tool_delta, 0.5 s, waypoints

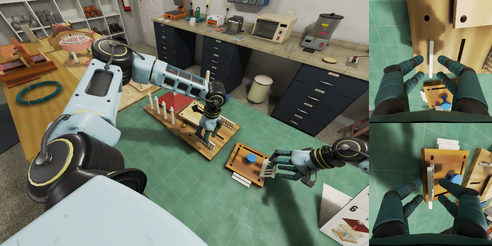R 351 515 241, -39 89 24, -75 -46 48, 30, tips 19 -23 131, 19 23 131, -19 23 131, -19 -23 131. L 99 498 378, 0 100 0, 69 0 72, 25, tips 19 21 131, 19 -21 131, -19 -21 131, -19 21 131. Base. Camera 592, 0 74 67, 100 0 0

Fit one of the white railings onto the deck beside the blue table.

R500500500500500500483t500509500i500492500m500492500r500510500 L501500499500500500499t500499500i500500500m500500500r500500500 B501500500
